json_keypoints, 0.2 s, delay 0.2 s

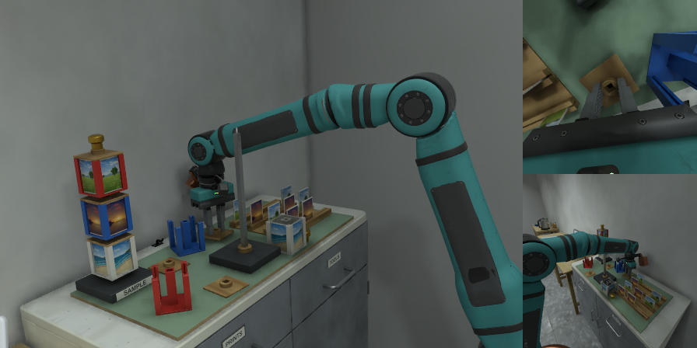R 771 -193 33, 0 0 -100, 60 80 0, 26. Camera 311 1012 520, 25 -93 -26, -97 -24 -6
{"arm": {"points": [771.0, -193.4, 152.6, 757.0, -211.8, 32.7, 784.2, -175.2, 32.6]}}

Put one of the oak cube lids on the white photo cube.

{"arm": {"points": [693.3, -173.5, 228.8, 686.5, -181.1, 108.8, 699.4, -165.8, 108.8]}}
